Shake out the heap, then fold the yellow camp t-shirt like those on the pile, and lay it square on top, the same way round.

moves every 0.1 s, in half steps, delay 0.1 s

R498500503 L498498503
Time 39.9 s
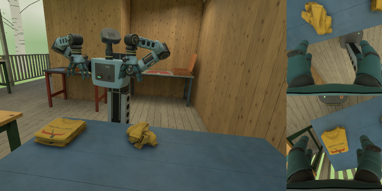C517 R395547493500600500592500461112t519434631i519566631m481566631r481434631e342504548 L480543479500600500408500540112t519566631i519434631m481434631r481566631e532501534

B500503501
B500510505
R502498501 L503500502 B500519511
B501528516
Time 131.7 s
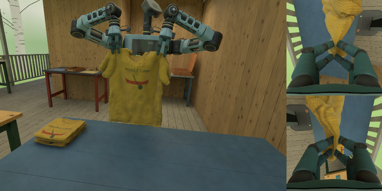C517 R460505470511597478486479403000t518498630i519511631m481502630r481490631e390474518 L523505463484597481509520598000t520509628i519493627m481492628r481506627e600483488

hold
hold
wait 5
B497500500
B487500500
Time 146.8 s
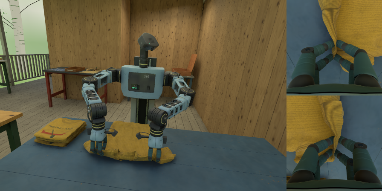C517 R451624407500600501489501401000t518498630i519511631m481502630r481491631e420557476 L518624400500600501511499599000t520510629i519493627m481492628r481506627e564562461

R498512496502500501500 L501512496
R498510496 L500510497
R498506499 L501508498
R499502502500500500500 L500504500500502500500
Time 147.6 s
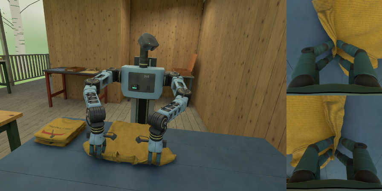C517 R450627406500600503489503401000t518498630i519511631m481502630r481491631e424559476 L518627398500600503512497599000t520510629i519494627m481492628r481506627e560563461

hold
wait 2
R499498504
hold
hold
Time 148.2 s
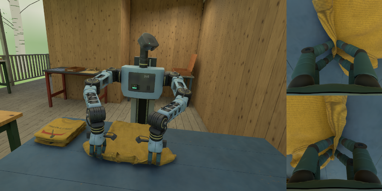C517 R450627406500600503489503401000t518498630i519511631m481502630r481491631e424559476 L518627398500600503512497599000t520510629i519493627m481492628r481506627e560563461

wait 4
R500496503501500498500t501526481i500457467m500462466r500540467 L500498503502498501500t499476485i500532476m500534473r500468475
R500494503t501510492i500474484m500480484r500524484 L502494501t499489494i500517490m500519488r500483489
R500486503t501484500i500503498m500511499r500495498 L502486501500500500500t499510501i500491501m500492500r500510501
R499478502497500500500t501472501i500519500m500528501r500479500 L502476501496500499500t499520503i500477504m500478503r500524504
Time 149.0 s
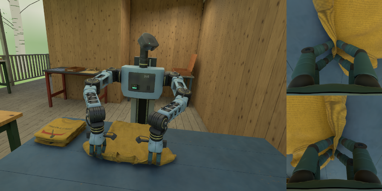C517 R450627406501600503489503401000t518498630i519511631m481502630r481491631e424559476 L518627398500600504511496599000t520510629i519493627m481492628r481506627e559563461

R499462502494500501500t501471502i500523501m500530501r500476501 L502462501493500500500t499523503i500473504m500475503r500528504
R498448503492500501500t500481501i500520501r500479501e481470499 L503450502492500501500t500516501i500479503m500480502r500521503
R497440505492500501500t500494500i500509500m500510500r500491500 L507442505492500501500t500505500i500491501m500491501r500509501
R493440507492500501500i500502500m500502500r500498500 L510440507492500501500m500498500e533474501
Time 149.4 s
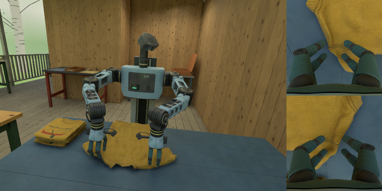C517 R450621406500600500489500401043t519469631i519529631m481529631r481471631e421556476 L518621398500600500511500599043t519531631i519471631m481471631r481529631e563561460

R489440512492500501500 L514440508492500501500e535474502
R488442514490500500500m500499500 L515442510490500500500r500499500e537474504
R486446517491500499500 L516446511492500501500
R486452517493500500500 L517452514493500500500
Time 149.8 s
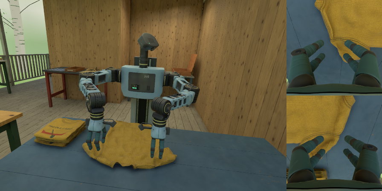C517 R449610407499600494489494401046t519469631i519531631m481531631r481469631e414550478 L520610398499600494511506599046t519531631i519469631m481469631r481531631e570556461

R487462515494500501500 L515464513494500501500
R492472511 L510474510
R494484508 L507484507
hold
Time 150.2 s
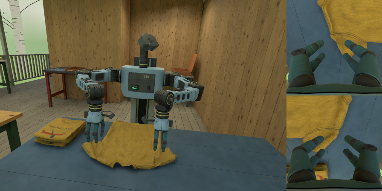C517 R446603409499600490489490401046t519469631i519531631m481531631r481469631e408547481 L523603400499599490511510599046t519531631i519469631m481469631r481531631e576554462

hold
hold
R512498514500494500500t500505500i500495500m500495500r500505500 L505498503500504500500i500501500r500499500
R528496527500488500500 L510498507498508499500t500493499i500511498m500511498r500489498
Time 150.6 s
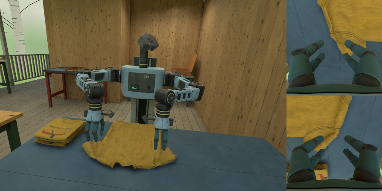C517 R446602409499600490489490401045t519469631i519531631m481531631r481469631e408546481 L523602400498600490511510599046t519531631i519469631m481469631r481531631e576553462

R546494542502480501500t500501500i500498500m500498500r500502500 L516500509500514497500t500497500i500503500m500503500r500498500
R560494554502472501500t500508498i500486497m500486497r500514497e499490502 L521500512500518497500t500489498i500516496m500516496r500484496
R567494561503468502500t500501500i500497500m500497500r500503500 L524500512501520498500t500501501i500497501m500498501r500503501
R569494565504466501500t500509499i500487497m500487497r500513497 L525500513501520498500
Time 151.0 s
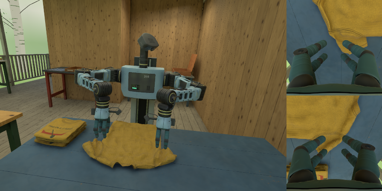C517 R455601417500600491503491400031t519475630i519523630m481523630r481477630e407546482 L526602402499599490520510597029t519524630i519478630m481478630r481522630e579553463

R570494564504468501500t500498501i500505501m500505501r500495501 L522500513501520498500t500505501
R570494564504468501500 L522500513500522497500
R569496562504466501500 L522502513500522497500m500498500r500502500
R569496562504466501500 L522502513500522497500
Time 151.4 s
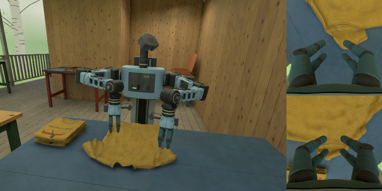C517 R467601428500600493523493403032t519476631i519523631m481524631r481477631e408544481 L530603404499600490533510594039t519528631i519472631m481473631r481528631e583554464

R569498562504466501500t500499500 L520502514501520498500
R569498562504468501500e528492488 L520502514501520498500
R567498561504468501500e535494485 L520502514500520497500
R567498561504468501500e537498485 L518502513500522497500
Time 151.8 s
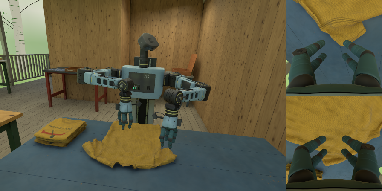C517 R480600439500600495543495410035t519474631i519525631m481526631r481474631e412544480 L534603406499600491545509589040t519528631i519472631m481472631r481528631e587554466

R567498561504466501500e540502484 L517502514500522497500
R567498561504466501500e542500485 L515504513501522498500
R565498560504466501500 L514504515501520498500
R565500560504468501500 L514504515500520497500
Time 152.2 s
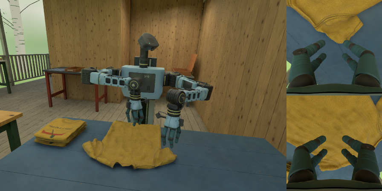C517 R492600450500600498561498421035t519474631i519526631m481526631r481474631e419543477 L537604408499600491557508582040t519528631i519472631m481472631r481528631e591554468

R565500560504468501500 L514504515501520496500
R565502560503466500500 L514504515502520497500
R564504559501466498500 L512506514504520498500
R564510559500464500500 L510510514504520498500
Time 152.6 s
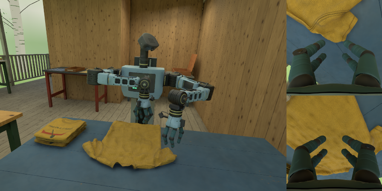C517 R504600460500600500576500435035t519474631i519526631m481526631r481474631e428543474 L540605410499600492567507574040t519528631i519472631m481472631r481528631e594555470

R564518559500464500500 L510514514504520498500
R564524559500464500500e561508496 L510516514506520499500
R562530558501466498500e560510498 L510520514506520499500e508502506
R560534557501466498500 L510522514506520499500
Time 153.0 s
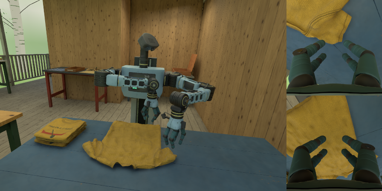C517 R516604470499600499589500454035t519474631i519526631m481526631r481474631e439545473 L542608412499600495576504565040t519528631i519472631m481472631r481528631e595556471

R560540557501464498500 L509524516504520498500
R560542557500464500500 L509526516504520498500
R555540553500468500500 L507524515504518498500
R550534547500472497500 L506522512504516498500
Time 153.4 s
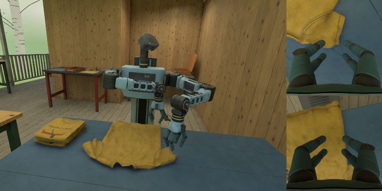C517 R528611480499600500597501474035t519474631i519526631m481526631r481474631e451548474 L544613415500600498584502555040t519528631i519472631m481472631r481528631e597556472

R538528536500478497500 L503516509503514500500
R525520527500484497500 L501512508503510500500
R513510516
R506504509500496500500 L499502504
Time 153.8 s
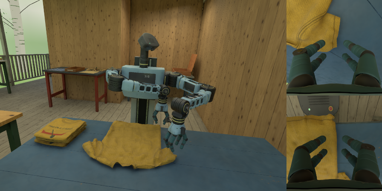C517 R535616486500600500599500487035t519474631i519526631m481526631r481474631e459551476 L545616416500600500588500548040t519528631i519472631m481472631r481528631e597558472

R500500503 L499500502
hold
hold
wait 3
R497500500
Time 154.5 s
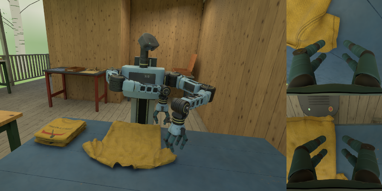C517 R535616487500600500599500488035t519474631i519526631m481526631r481474631e460551476 L545616416500600500588500548040t519528631i519472631m481472631r481528631e597558472

L497498500
hold
R497498500
L498498503
hold
R498502503 L498500503
R498508503 L499508502
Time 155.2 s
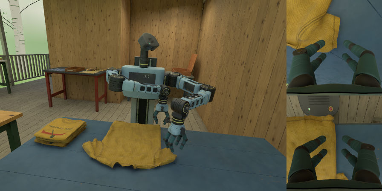C517 R535616486500600500599500488035t519474631i519526631m481526631r481474631e460551476 L545616416500600500588500548040t519528631i519472631m481472631r481528631e597558472

R498518503 L499516502
R498526503 L498526503
R498532503 L498532503
R497534505500500497500 L498534503
